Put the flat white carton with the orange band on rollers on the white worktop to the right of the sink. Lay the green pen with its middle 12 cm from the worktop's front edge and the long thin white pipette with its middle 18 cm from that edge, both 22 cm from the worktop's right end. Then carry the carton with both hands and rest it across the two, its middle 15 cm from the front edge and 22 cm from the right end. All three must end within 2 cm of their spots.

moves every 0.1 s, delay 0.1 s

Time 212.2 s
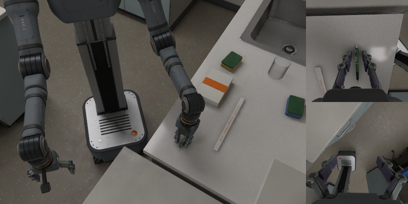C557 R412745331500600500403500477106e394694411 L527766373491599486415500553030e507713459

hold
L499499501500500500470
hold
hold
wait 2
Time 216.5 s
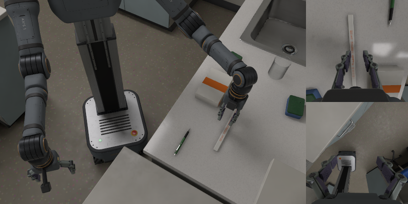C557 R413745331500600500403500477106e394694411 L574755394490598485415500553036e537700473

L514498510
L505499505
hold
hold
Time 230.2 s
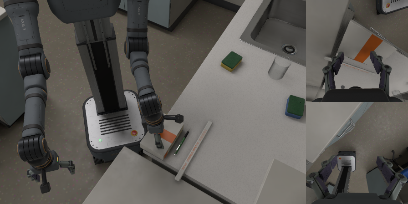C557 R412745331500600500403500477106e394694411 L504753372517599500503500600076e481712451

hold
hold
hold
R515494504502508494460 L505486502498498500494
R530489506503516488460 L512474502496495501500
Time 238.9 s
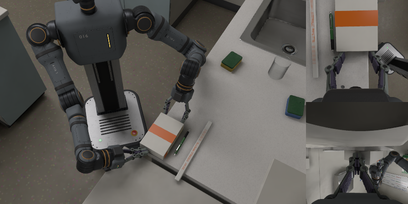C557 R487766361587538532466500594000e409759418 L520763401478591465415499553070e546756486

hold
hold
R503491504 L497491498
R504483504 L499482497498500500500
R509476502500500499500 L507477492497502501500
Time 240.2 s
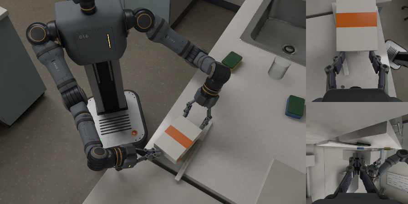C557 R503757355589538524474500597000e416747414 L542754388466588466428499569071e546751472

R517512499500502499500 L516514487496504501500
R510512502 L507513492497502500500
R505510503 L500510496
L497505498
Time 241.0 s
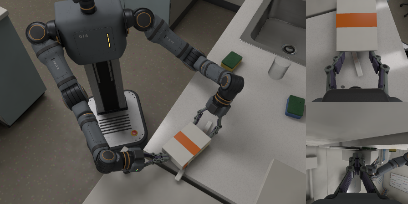C557 R507763354591537521477500597000e417745413 L548760384463586466432500573071e545752470

hold
hold
R496500499 L503499505499500500506
R489496494 L509495510
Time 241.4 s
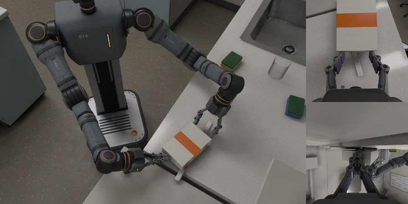C557 R508763354591537521477500597000e417745413 L549760384463586465432500573071e545751470

R480481491 L509479510
R472465491 L502462504
R464457492 L485461488497500502500
R460457492 L470473473495500505463
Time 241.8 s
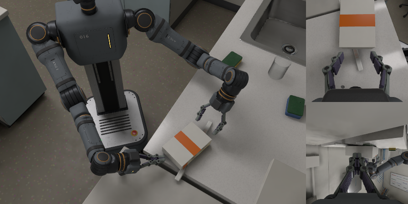C557 R501755350590538521477500597000e413745411 L551752386462586465432500573077e547747468

R461461492 L462488465495500506500
R465465492 L464495466495500506500
R471470494 L469497472495500505500
R477475497 L476498479495499504500
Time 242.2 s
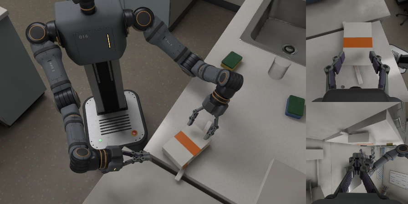C557 R487742347590538521477500597000e407744408 L538748374456580460432499573061e539750457

R486485499 L485498488
R493492500
hold
hold
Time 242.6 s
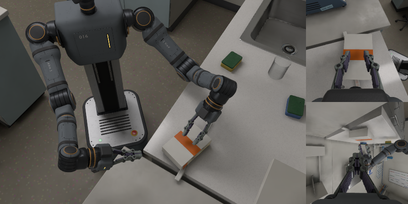C557 R482737346590537521477500597000e406743406 L533747369454578457431500573040e536751455

hold
L498498501
hold
L498498500
L498498500
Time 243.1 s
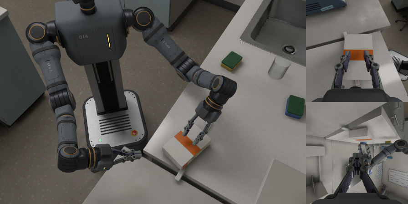C557 R482737346590537521477500597000e406743406 L533747369454578457431500573040e536751455

hold
L498499500
R498499501
hold
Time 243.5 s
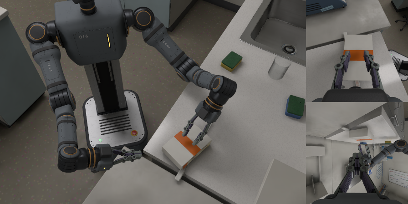C557 R482737346590537521477500597000e406743406 L533747369454578457431500573040e536751455

hold
L498506501
L498513500
L498517500
L499515500
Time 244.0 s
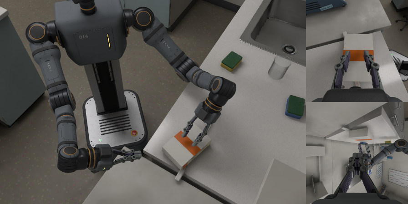C557 R482737346590537521477500597000e406742406 L533749369454578457431500573040e536752456

L499512501
L499508501
hold
L500505502
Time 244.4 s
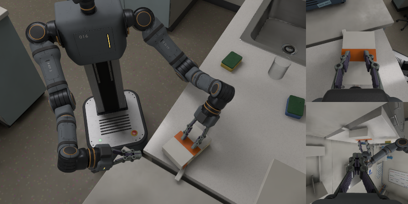C557 R482736346590537521477500597000e406742406 L533754368454577456431500573040e535754457

L504504507501500499500
L508504514
L513504522502500498500
L517504527
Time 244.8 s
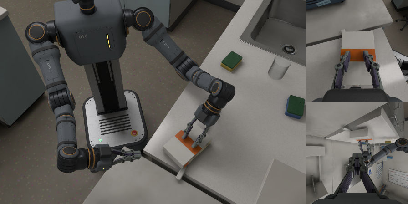C557 R482737345590537521477500597000e406742406 L534754371454578457431500573040e539754461

L519504529502500497500
L519504529502500497500
L518504529502501497500
L518504529502501497500
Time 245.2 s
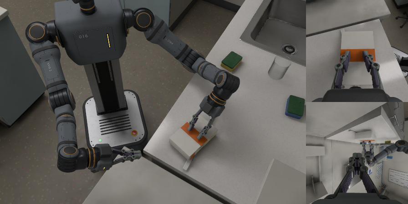C557 R482737346590537521477500597000e406742406 L540754380456579458431500572040e544752470

L518504529503500497500
L517504527
L514504522502500498500
L510504517
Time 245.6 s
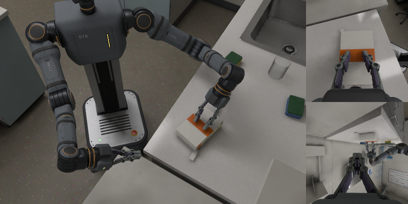C557 R482737346590537521477500597000e406742406 L548754391457581459431500572040e553744485

L505504510
hold
hold
hold
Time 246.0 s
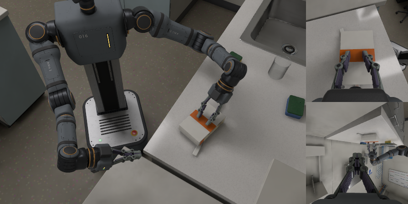C557 R482737346590537521477500597000e406742406 L549754394458581460431500573040e554742488

R500499501500500500540 L500500502501500499506
R500499501500500500540 L500496502
R500499501500500500540 L500485502
R499499501500500500540 L499472502500500499540
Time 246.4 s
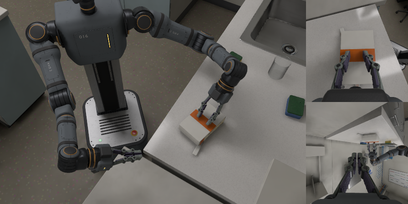C557 R483737345590538521477500597009e406742406 L550753394458582460431500573044e554742488

R497499502499500500540 L497462502500501499540
R497499502499500500540 L497459502500501500540
R498499501500500500540 L498463501500500500540
R499499501500500500540 L499470501500500500530
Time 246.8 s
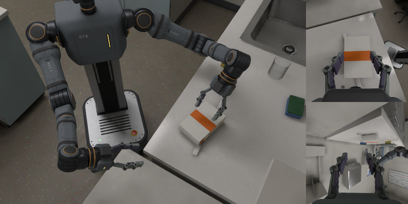C557 R482737346590538521477500597070e406742406 L550738394458582460432500573089e554740480

R499499501500500500536 L499481501
hold
hold
hold
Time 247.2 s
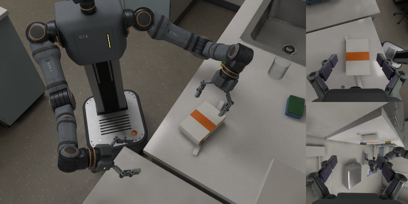C557 R482737345590538521477500597106e406742406 L550734394458582461432500573106e553739476

hold
hold
hold
L499500501
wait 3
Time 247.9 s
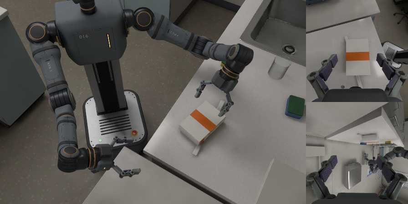C557 R482737345590538521477500597106e406742406 L550734394458582461432500573106e553739476

hold
hold
hold
hold
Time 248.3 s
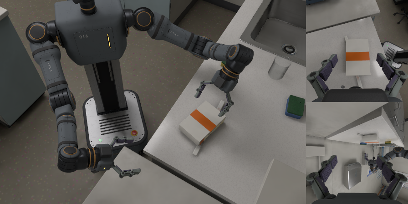C557 R482737345590538521477500597106e406742406 L550734394458582461432500573106e553739476

hold
hold
hold
hold
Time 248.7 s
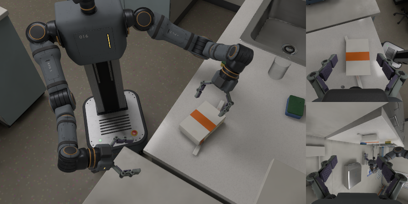C557 R482737345590538521477500597106e406742406 L550734394458582461432500573106e553739476

done
